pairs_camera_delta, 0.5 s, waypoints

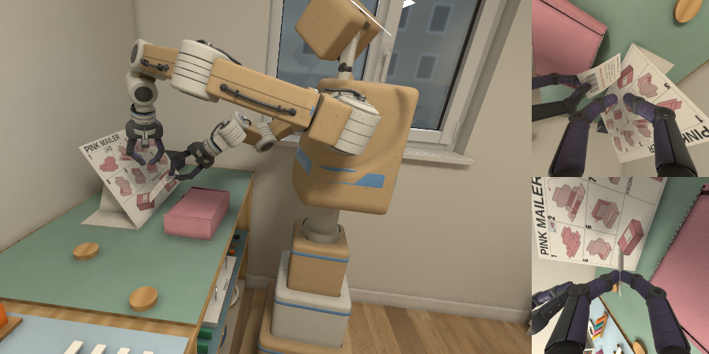R -296 -8 872, -82 53 22, 57 69 45, 0, tips 0 -7 145, 0 4 146. L -353 -48 804, -23 71 66, -91 9 -41, 7, tips 0 12 146, 0 -12 146. Base. Camera 530, 8 -92 -37

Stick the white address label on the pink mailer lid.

R: position x=+1 y=+0 z=+0 rotation rx=-0.1 ry=+0.0 rz=+0.1 thumb thumb_x=+0 thumb_y=+13 thumb_z=-7 index index_x=+0 index_y=-21 index_z=-12 | L: position x=+1 y=-1 z=+0 rotation rx=-0.1 ry=+0.0 rz=+0.0 grip=-1 thumb thumb_x=+0 thumb_y=+0 thumb_z=+0 index index_x=+0 index_y=+0 index_z=+0 | base forward=-26 left=+63 turn_left=-8.2
